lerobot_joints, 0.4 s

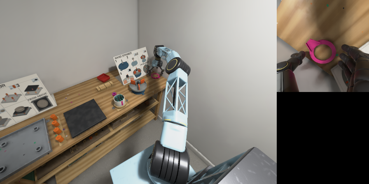R joints 47 69 41 43 142 -77 109, 834 -506 46, 1 1 -100, 62 78 1, 108, tips 0 -67 176, 30 66 178, 0 64 178, -30 64 178. Torso joints 452. Base. Camera 13 164 757, 63 -34 -70, -48 -88 0
{"j1.pos": 46.6, "j2.pos": 69.1, "j3.pos": 41.0, "j4.pos": 42.5, "j5.pos": 141.7, "j6.pos": -77.1, "j7.pos": 108.8, "grip.pos": 71, "thumb_x.pos": 0.0, "thumb_y.pos": -67.0, "thumb_z.pos": 175.6, "index_x.pos": 30.3, "index_y.pos": 65.5, "index_z.pos": 178.2, "middle_x.pos": 0.0, "middle_y.pos": 64.3, "middle_z.pos": 178.0, "ring_x.pos": -30.3, "ring_y.pos": 64.4, "ring_z.pos": 177.9, "t1.pos": 451.9, "forward.pos": 0.0, "left.pos": 0.0, "turn_left.pos": 0.0}

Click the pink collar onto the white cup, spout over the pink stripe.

{"j1.pos": 46.5, "j2.pos": 69.7, "j3.pos": 40.9, "j4.pos": 42.8, "j5.pos": 141.3, "j6.pos": -75.9, "j7.pos": 108.6, "grip.pos": 72, "thumb_x.pos": 0.0, "thumb_y.pos": -67.6, "thumb_z.pos": 175.8, "index_x.pos": 30.3, "index_y.pos": 64.3, "index_z.pos": 178.2, "middle_x.pos": 0.0, "middle_y.pos": 65.3, "middle_z.pos": 177.9, "ring_x.pos": -30.3, "ring_y.pos": 64.4, "ring_z.pos": 178.9, "t1.pos": 451.9, "forward.pos": 0.0, "left.pos": 0.0, "turn_left.pos": 0.0}
